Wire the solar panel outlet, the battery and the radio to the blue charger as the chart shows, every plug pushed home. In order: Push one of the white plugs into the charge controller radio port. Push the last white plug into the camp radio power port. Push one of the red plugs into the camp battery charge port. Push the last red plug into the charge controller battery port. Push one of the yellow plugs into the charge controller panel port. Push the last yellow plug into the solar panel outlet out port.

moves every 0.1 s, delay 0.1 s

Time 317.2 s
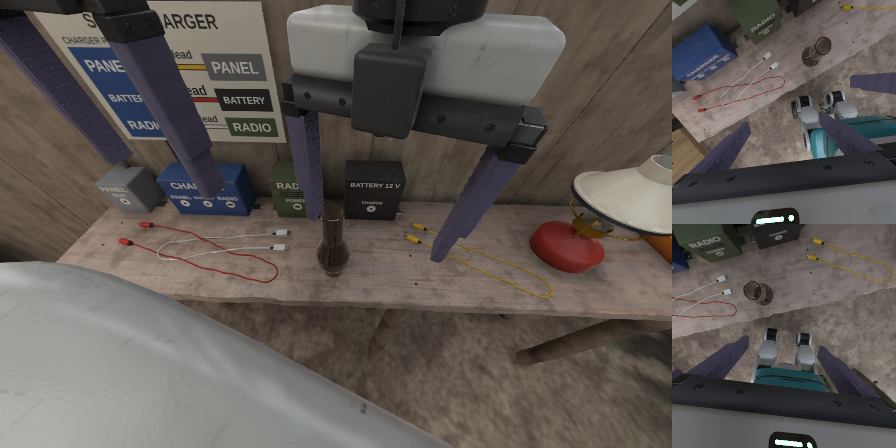C549 R511550286500600500592500460128e580496260 L455538296500600500592500460128e388486266

hold
B500500503
B500500509
B501500518
B501500528
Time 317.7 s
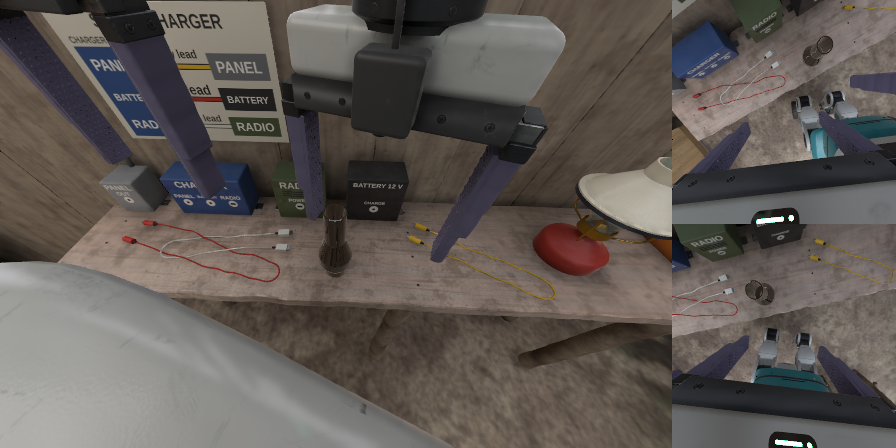C549 R511550286500600500592500460128e580496259 L455538296500600500592500460128e388486266

B501500537
R499500500 L499500500 B501500545
B502500552
B502500559
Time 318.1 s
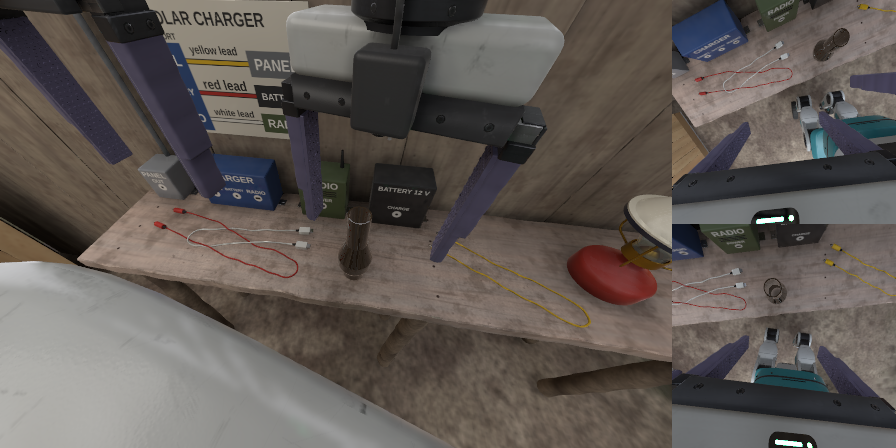C549 R511550286500600500592500460128e581496258 L455538296500600500592500460128e389486268

B502500565
L499500499 B502500571
B503500575
B503500577
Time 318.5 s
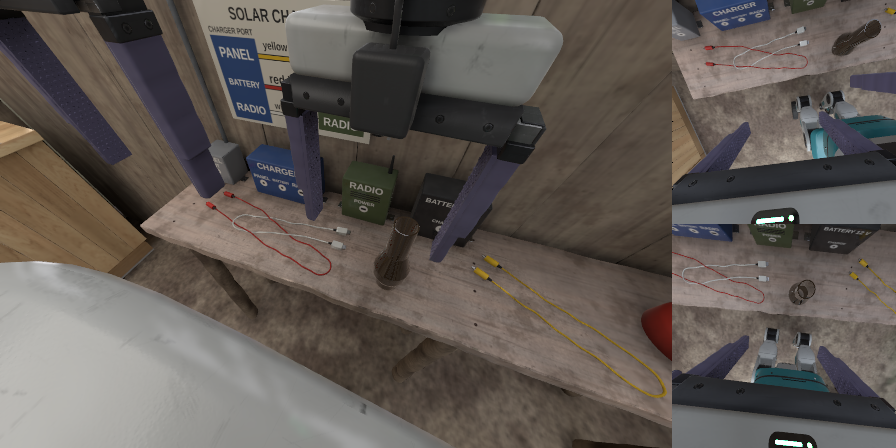C549 R511550286500600500592500460128e581496257 L455538296500600500592500460128e389486269

B503500579
B503501580
R499500500 B503501580
B502500578
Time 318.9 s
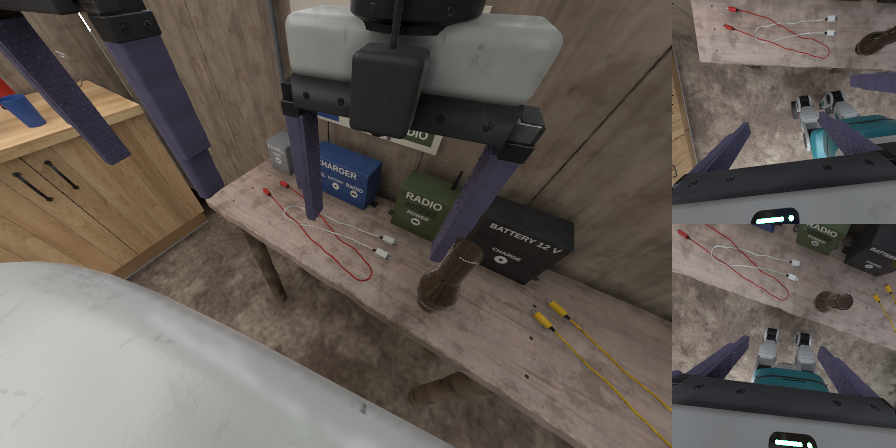C549 R511550286500600500592500460128e581496257 L455538296500600500592500460128e389486269

B502500576
B502500573
B502500568
B502500562
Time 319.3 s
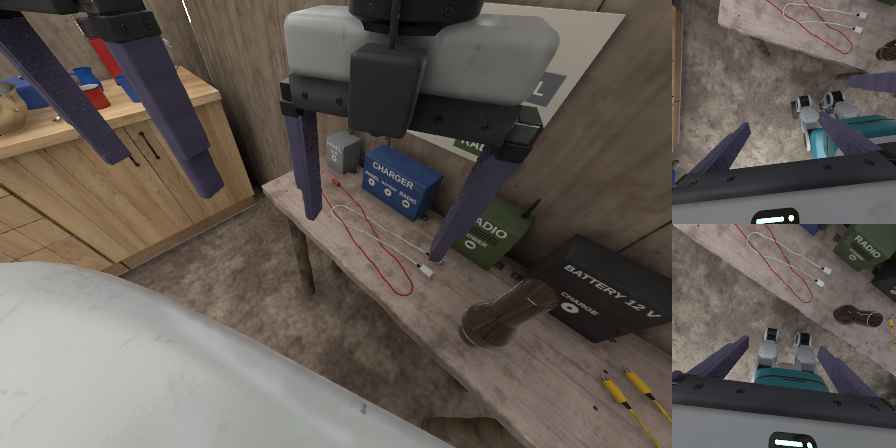C549 R511550286500600500592500460128e581496258 L455538296500600500592500460128e389486268

B502500556
B502500550
R501500500 B502500542
L501500500 B501500533
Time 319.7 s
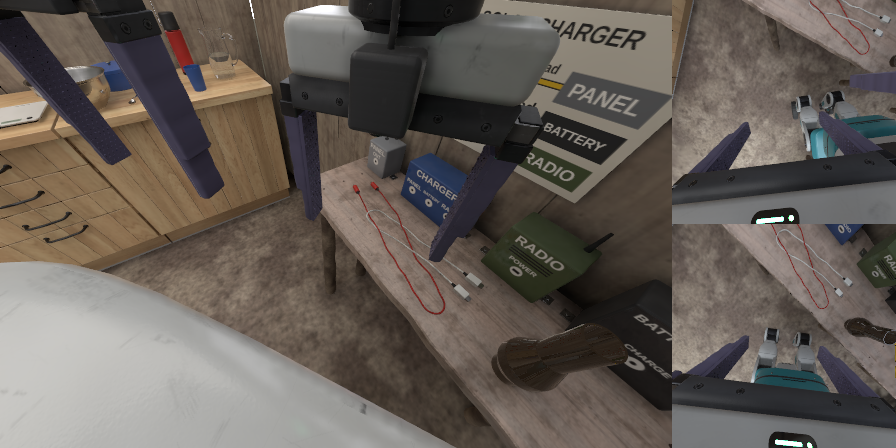C549 R511550286500600500592500460128e580496258 L455538296500600500592500460128e389486267

B501500524
B500500515
R501500500 L501500501
hold
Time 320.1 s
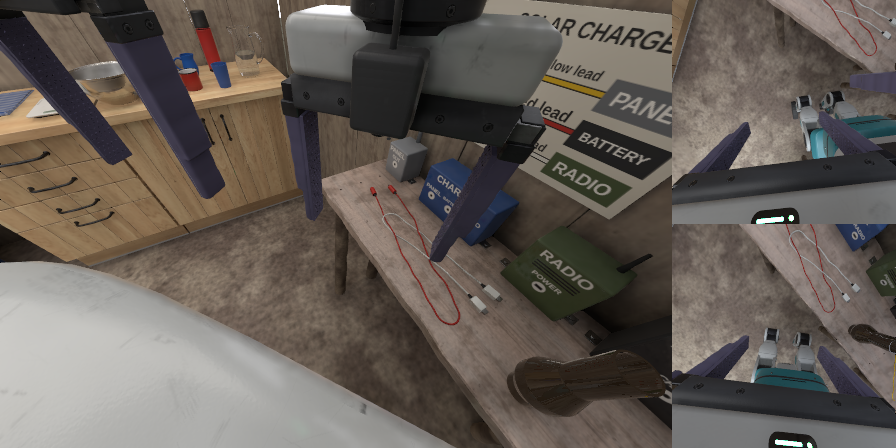C549 R511550286500600500592500460128e580496260 L455538296500600500592500460128e388486266

hold
L500500500
hold
hold
hold
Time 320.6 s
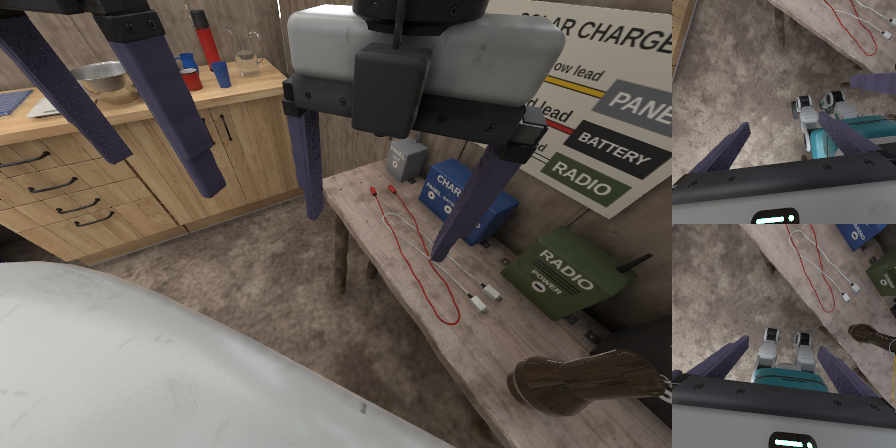C549 R511550286500600500592500460128e580496260 L455538296500600500592500460128e388486266

R510508502500505500460
R521518504500513500460
R533527507501523501460
R541533509501531501460
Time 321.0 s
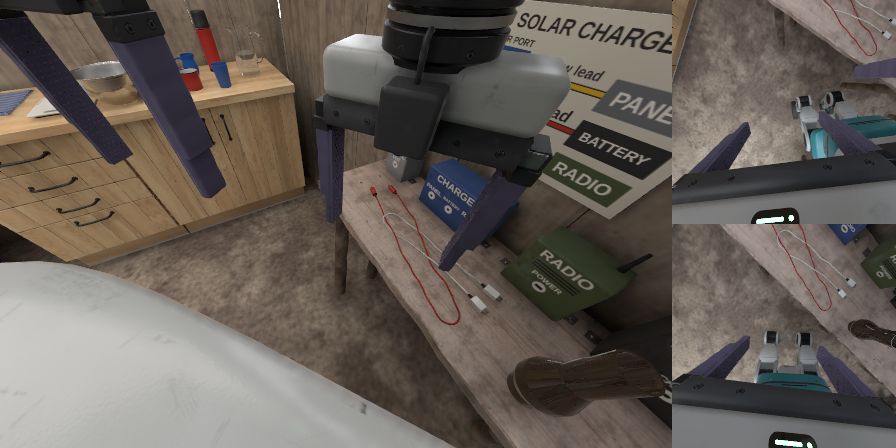C549 R517556287500600500585501448114e584498259 L455538296500600500592500460128e388486266

R544536509501535501460
R545536509501535501460
R545536509501535500460e530512481
R545536509501536500460e526511481
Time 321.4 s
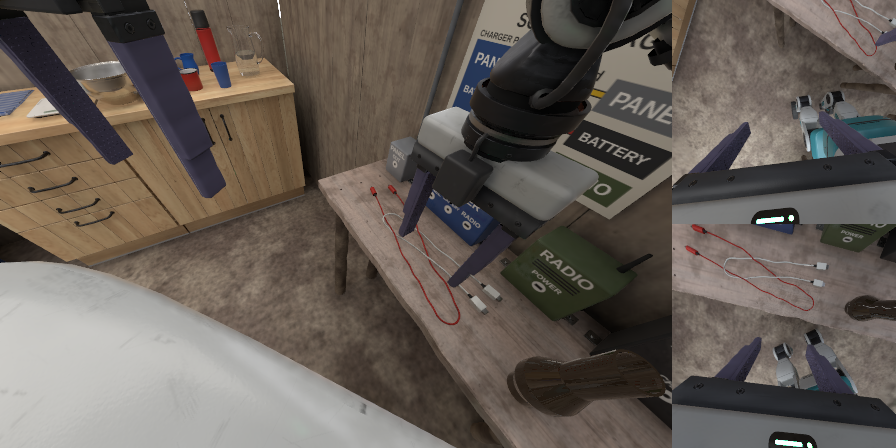C549 R537572291498600502547503412072e600505252 L455538296500600500592500460128e388486266

R545535509501536500470
R546536509501536500500
R546537509501536500500
R545537509501536499500
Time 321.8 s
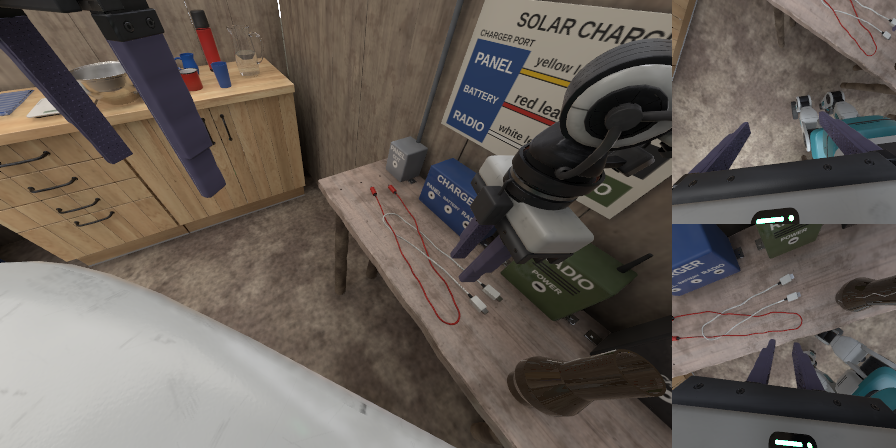C549 R557588295500600504494504400031e612511244 L455538296500600500592500460128e388486266

R545536509501536499500
R545536509501535499500e512514489
R545536509502535499500e509512491
R541535508502533498500e507514494
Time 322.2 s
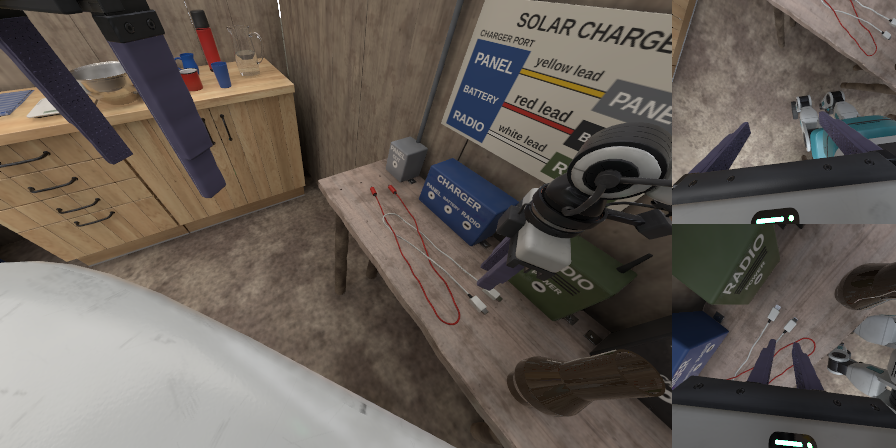C549 R577604299503600504443505418031e618519239 L455538296500600500592500460128e388486266

R529530506501525499500
R517524504501516499500
R507514502501507499500
hold
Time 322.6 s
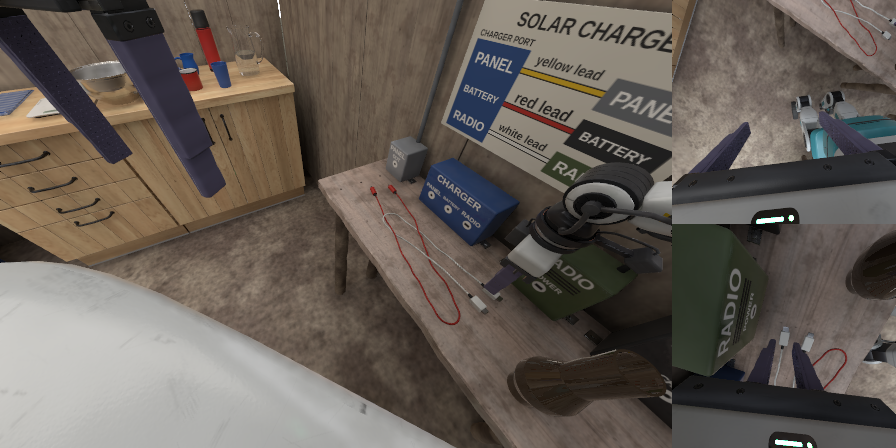C549 R588616301505600504419507442031e620525238 L455538296500600500592500460128e388486266

hold
hold
R501507500500501500500
R501514500500502500500
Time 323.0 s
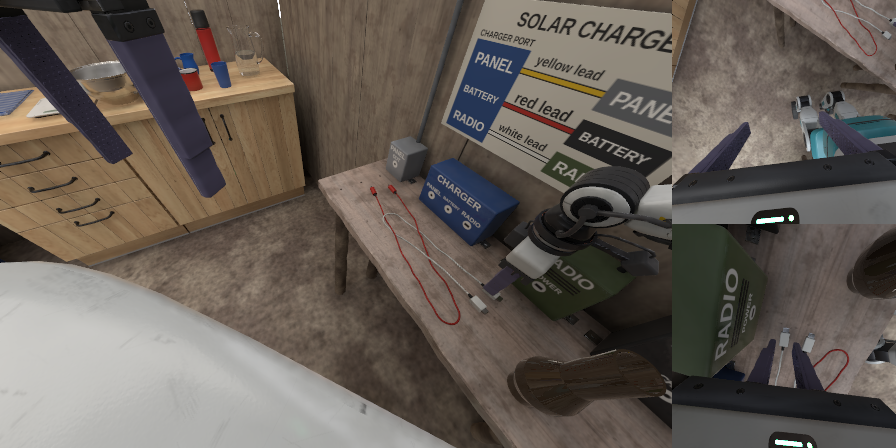C549 R588617302506600504419507442031e620525238 L455538296500600500592500460128e388486266

R501517501
R501515501
R500509500
hold
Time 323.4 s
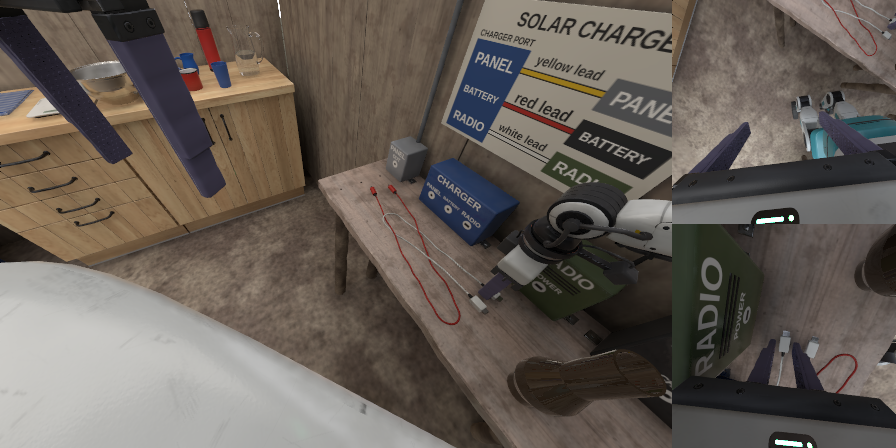C549 R588624302506600504418507444031e620528239 L455538296500600500592500460128e388486266

hold
R500500500500500500469
hold
hold
hold
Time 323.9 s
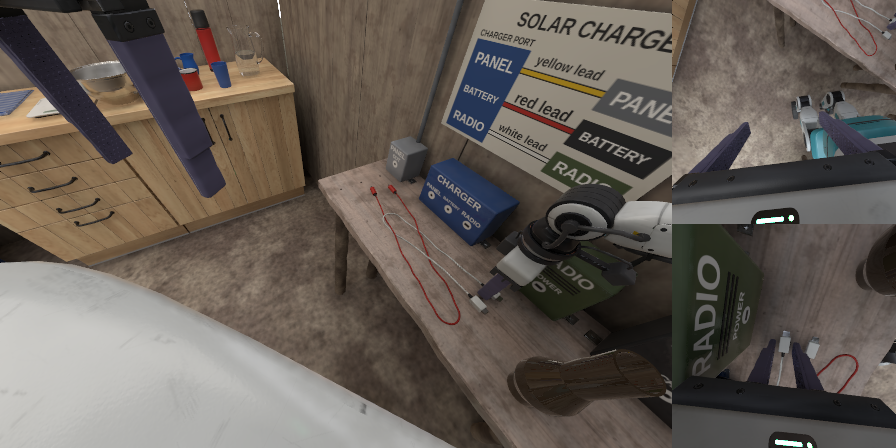C549 R588624302506600504418507444022e620529239 L455538296500600500592500460128e388486266

hold
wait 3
R497490504500493500500
R495480508500485500500
R492480516500477500500
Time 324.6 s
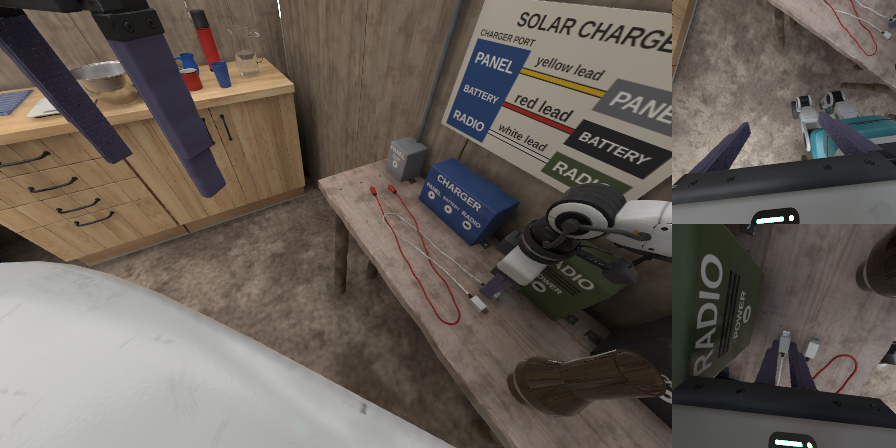C549 R588622302506600504420507440018e620528239 L455538296500600500592500460128e388486266

R490485521500472500500
R489488524499470500500
R488488525500469500500e487496517
R488491525500468500500
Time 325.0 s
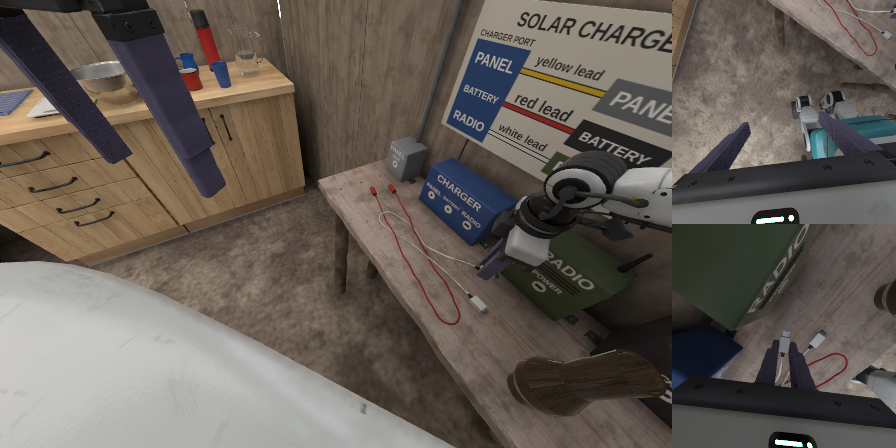C549 R584615311503600505450506414018e616526244 L455538296500600500592500460128e388486266

R488494525501468500500
R489498526500469500500
R489498527500469500500
R488498525500469500500
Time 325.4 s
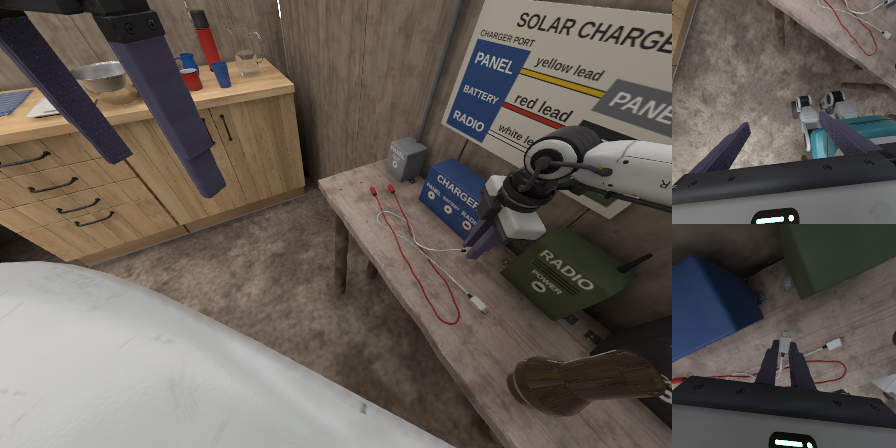C549 R579612322500600506495506400018e610527252 L455538296500600500592500460128e388486266

R489498524501469500500
R496502521501475500500
R504505517501482500500
R505504510500490500500
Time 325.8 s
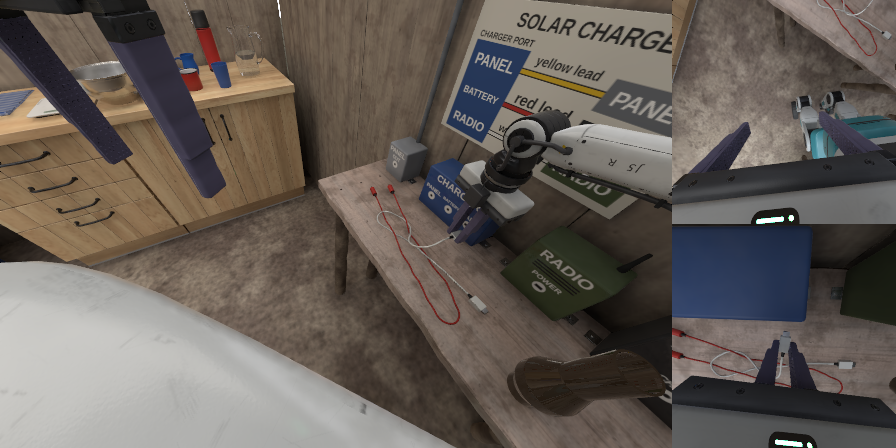C549 R575612332498600506538506408018e602531259 L455538296500600500592500460128e388486266

hold
hold
hold
R503501504
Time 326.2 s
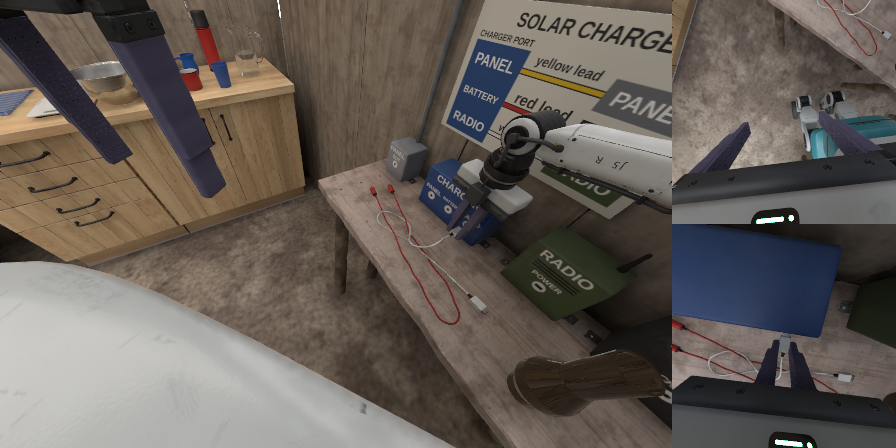C549 R576613335497600505546506412018e601533261 L455538296500600500592500460128e388486266

R505501507
R505501506
R505500504
R506500503
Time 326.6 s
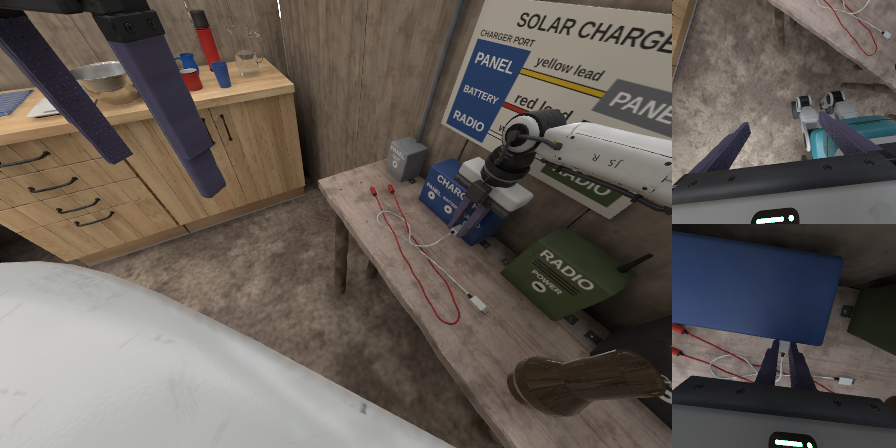C549 R578613337497600505546506411018e599533262 L455538296500600500592500460128e388486266

R507500503
R509500504
R510501505
R512501506
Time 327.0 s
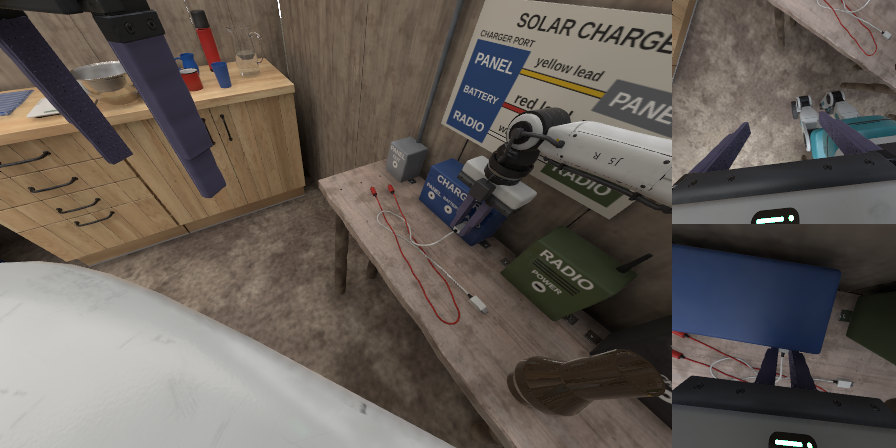C549 R580613338496600505546506412018e599534263 L455538296500600500592500460128e388486266

R513501507
hold
hold
R503501502
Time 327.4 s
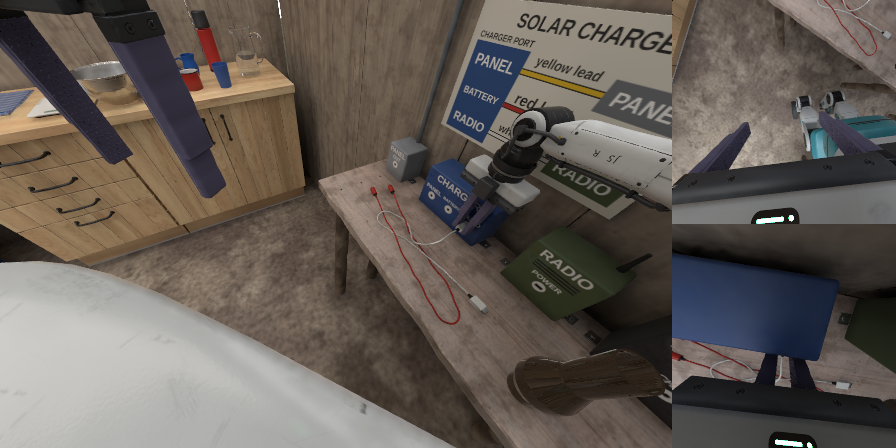C549 R581613339495600503546505411018e598535263 L455538296500600500592500460128e388486266

R499501499
R498501499
hold
hold
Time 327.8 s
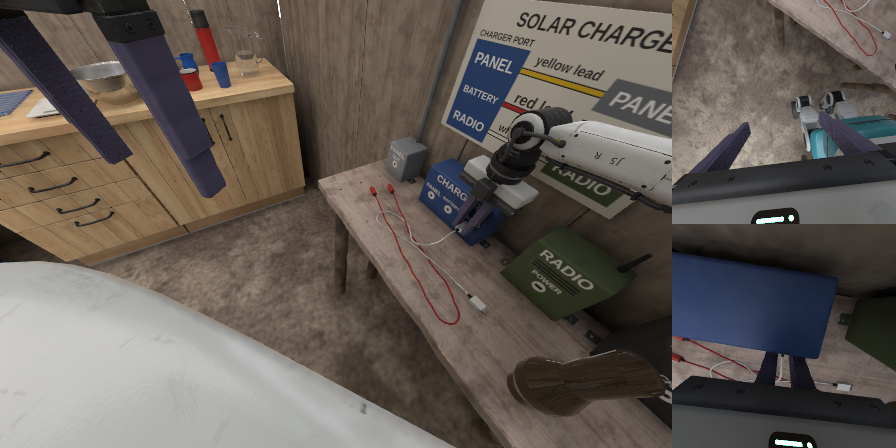C549 R581613338497600506546506411018e599534262 L455538296500600500592500460128e388486266

R498501499500500500519
hold
hold
hold
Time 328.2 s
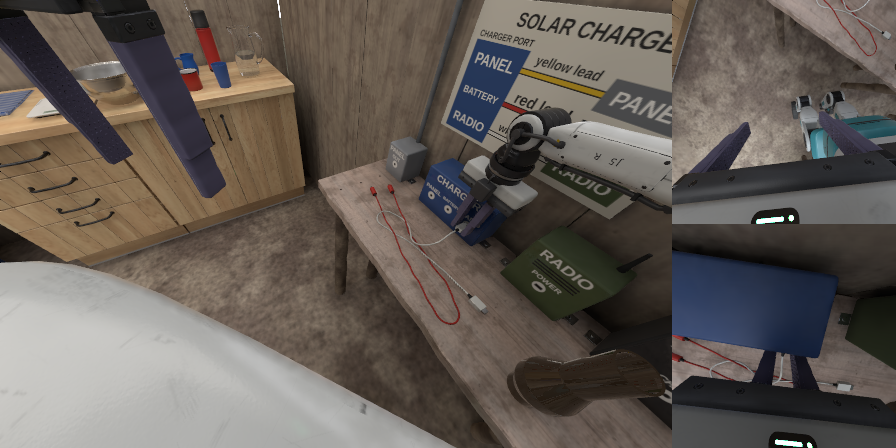C549 R580613338498600506546506412034e599534262 L455538296500600500592500460128e388486266

hold
hold
R499494496500505500500
R497483490499513500500
R497480480499523500500
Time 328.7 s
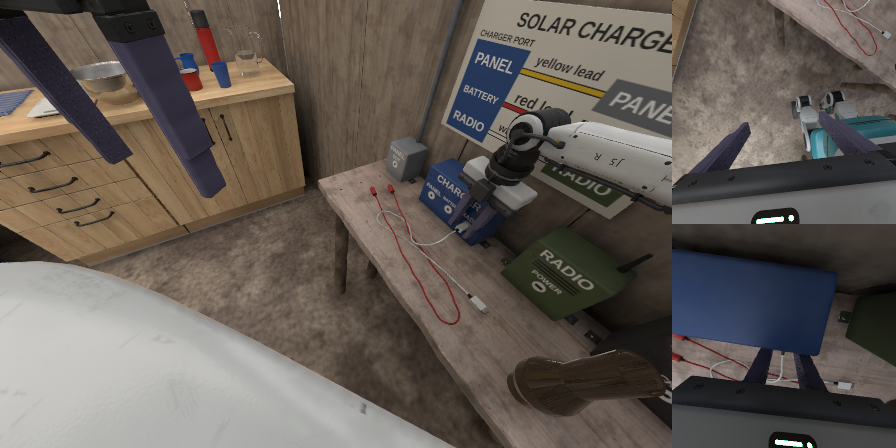C549 R580613337498600506543506410037e600533262 L455538296500600500592500460128e388486266

R498486469499534500500e520479481
R499495461498541500500
R499501458498543501500
R499507458498542501500
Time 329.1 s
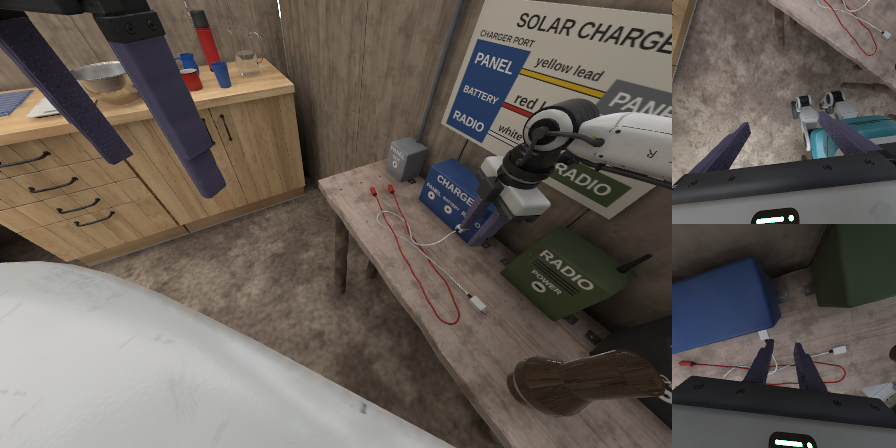C549 R579607325500600505498505400037e607525254 L455538296500600500592500460128e388486266

R498511458498542501500
R498512458498543501500
R498510458498543502500e515496478
R499512464498537502500e511496482
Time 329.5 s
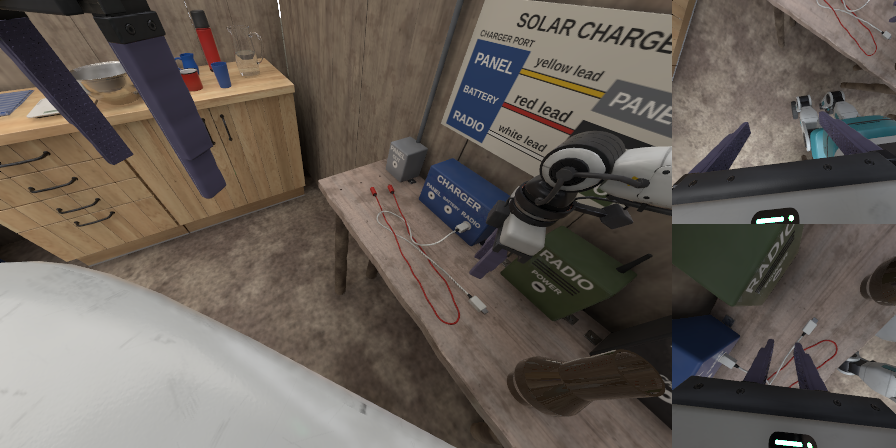C549 R578611307501600502438503422037e616523244 L455538296500600500592500460128e388486266

R499517476498528501500e507503490
R499516487499517501500
R499508495499507501500
hold
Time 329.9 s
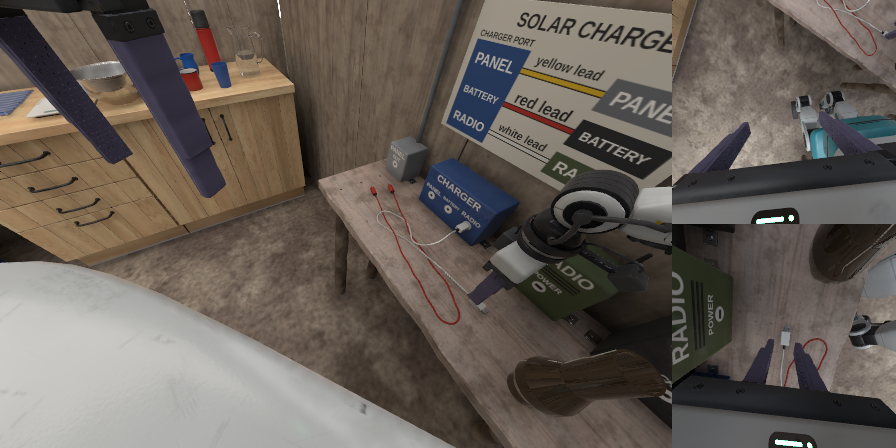C549 R578616295500600500411500455037e620523238 L455538296500600500592500460128e388486266

hold
R500507500500499500500
R500515499500498500500
R500517499500498500500
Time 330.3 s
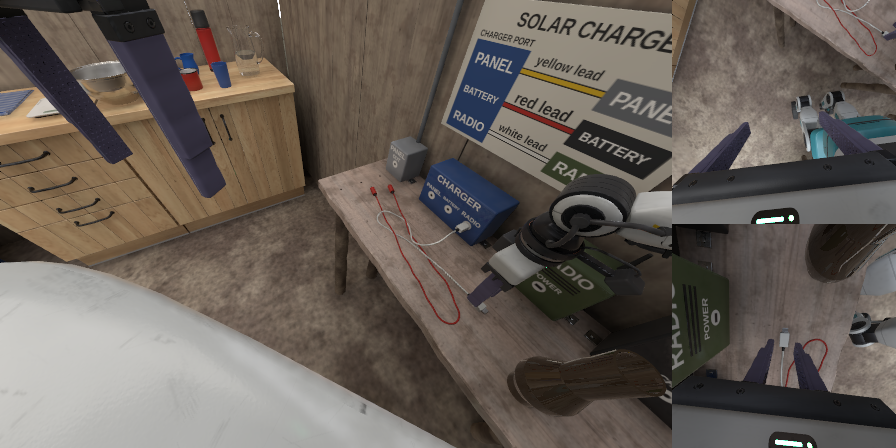C549 R578618295500600500410499456037e620524239 L455538296500600500592500460128e388486266

R500516500
R500509500
R499503500
hold
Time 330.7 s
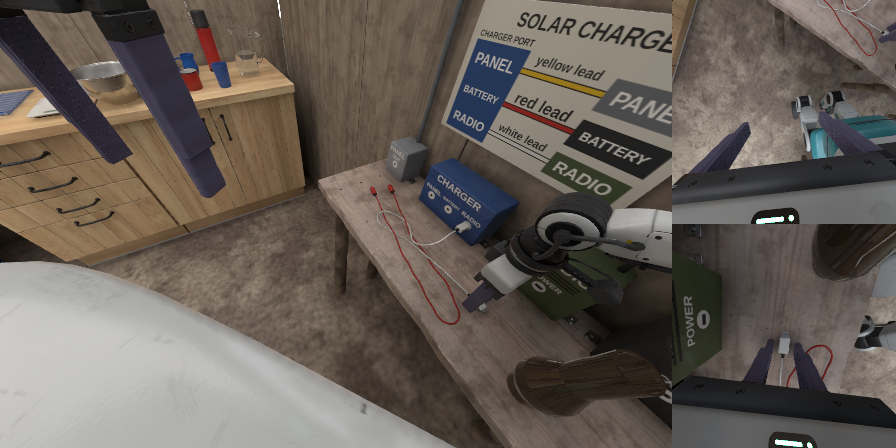C549 R578624295500600500411499454037e619527240 L455538296500600500592500460128e388486266

R500500500500500500463
hold
hold
hold
hold
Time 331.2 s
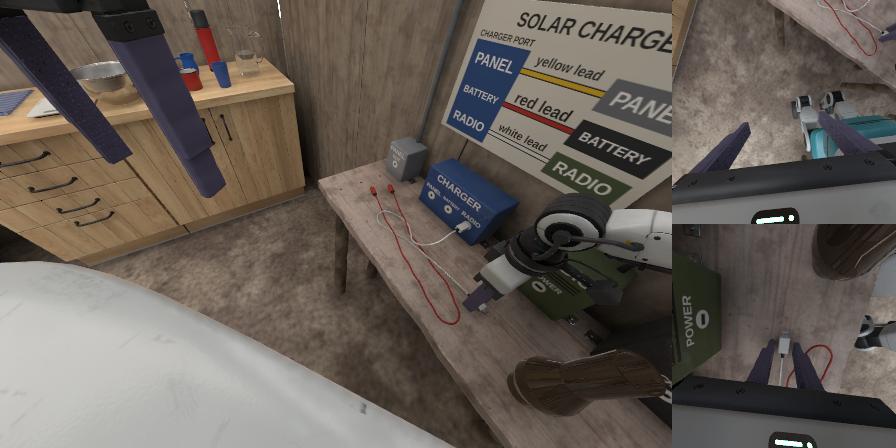C549 R578624295500600500411499454021e619528240 L455538296500600500592500460128e388486266

hold
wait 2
R503491499500491500500
R507483499500481500500
R511484498500474500500
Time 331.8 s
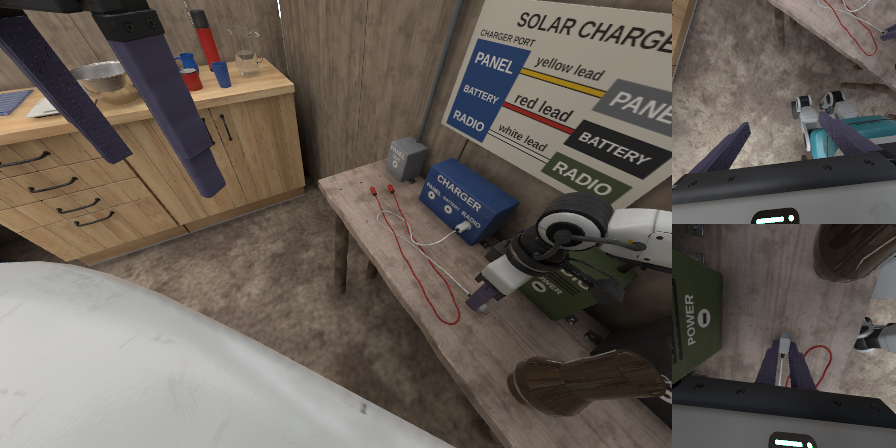C549 R578623295500600500414500450018e620527239 L455538296500600500592500460128e388486266

R514490497500470500500
R514492497500467500500e504496491
R514491497500467500500
R514491497500467500500
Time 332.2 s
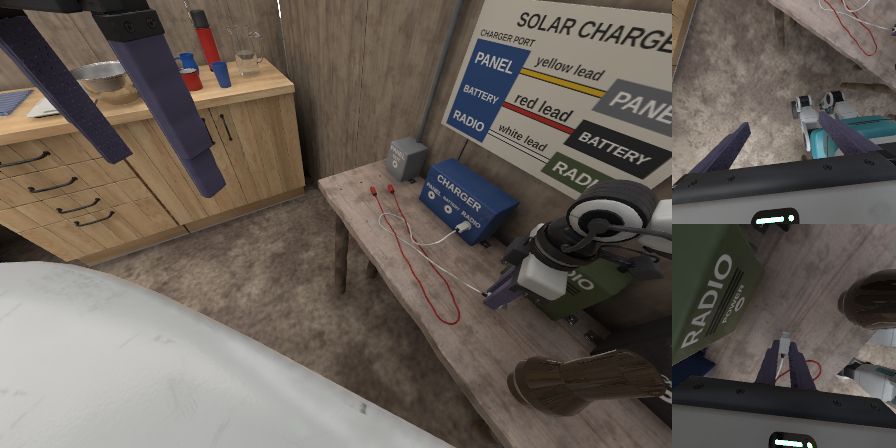C549 R583617294500600500444500417018e622525234 L455538296500600500592500460128e388486266

R514492497500467499500
R513494498499467499500
R513495498499467500500
R512495497500467500500e503498492
